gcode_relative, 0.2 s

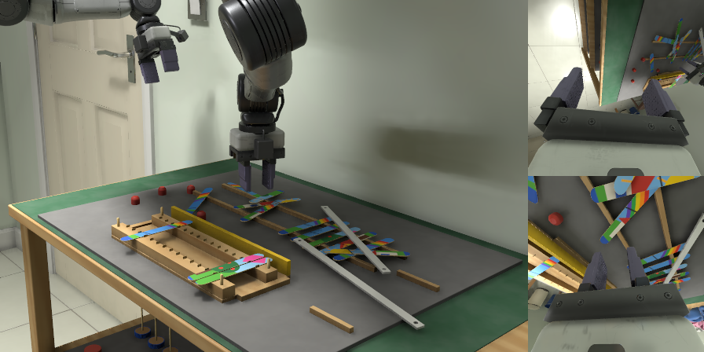R 259 -166 92, 0 -1 -100, 100 -9 0, 34. L 223 330 235, 10 -38 -92, 22 -89 40, 94. Base. Camera -268 -1322 492, 41 87 -29, 91 -42 1

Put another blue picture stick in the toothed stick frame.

T1 G91 G1 X21.2 Y35.6 Z2.0 A0.0 B0.1 C-16.9 S34.3
